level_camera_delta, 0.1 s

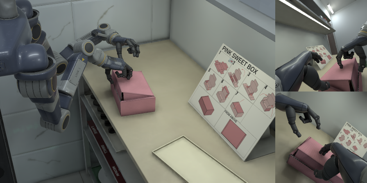R -84 874 1480, 14 98 12, 94 -17 30, 57, tips 14 13 124, 24 84 126, 7 86 126, -10 40 66, -21 39 60. L -43 841 1605, 27 62 -73, -68 66 31, 74, tips 15 -2 124, 23 -91 125, 6 -91 126, -10 -41 66, -21 -39 60. Base. Camera 984, 0 54 84, 100 0 0

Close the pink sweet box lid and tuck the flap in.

R495504499494500517499t501498500i500500500m499496499r500500500l500500500 L500500500500500500499t500500500i500500500m500500500r500500500l500500500 B500500500
